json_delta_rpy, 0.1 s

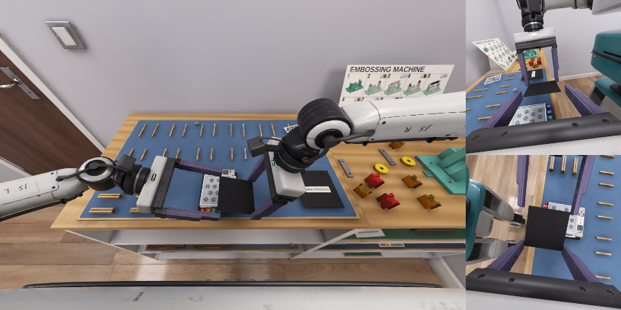R 335 -59 956, 0 30 -95, 100 0 0, 99. L 331 43 982, 0 -94 -34, -100 0 0, 112. Base. Head 0 50. Camera 147 0 1355, 64 0 -77, 0 -100 0

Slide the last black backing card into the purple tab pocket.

{"right": {"position": {"x": 8.0, "y": -6.4, "z": -4.6}, "rotation": {"roll": -2.9, "pitch": 0.0, "yaw": 0.0}, "grip": 0.75}, "left": {"position": {"x": 5.1, "y": 10.0, "z": 2.1}, "rotation": {"roll": 0.5, "pitch": 0.5, "yaw": 0.5}}}
